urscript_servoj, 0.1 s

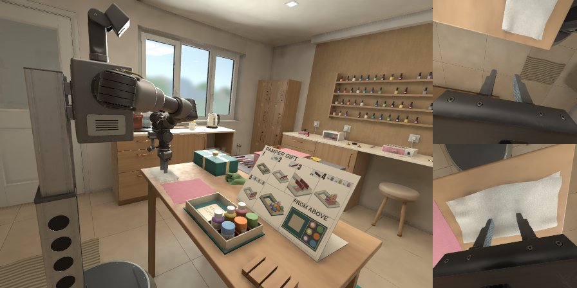R joints 81 -23 -115 77 -68 -4 13, 375 130 28, 0 0 -100, 2 100 0, 48. L joints 93 51 -114 125 -71 -10 70, 401 332 107, 0 0 -100, -100 2 0, 36. Torso joints 805. Base. Camera -50 -936 466, 59 78 -22, 80 -59 8
servoj([1.4092, -0.4072, -2.0039, 1.3488, -1.1806, -0.0634, 0.2204]) # right
rq_move(144) # right
servoj([1.6222, 0.8942, -1.9863, 2.1775, -1.2431, -0.1828, 1.2226]) # left
rq_move(172) # left
set_torso([0.805])
set_base([0.000, 0.000, 0.0000])

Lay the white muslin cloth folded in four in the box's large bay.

servoj([1.3760, -0.4104, -1.9982, 1.3213, -1.1905, -0.0876, 0.1970]) # right
servoj([1.6230, 0.8944, -1.9861, 2.1778, -1.2435, -0.1816, 1.2226]) # left
set_base([0.000, 0.000, 0.0001])
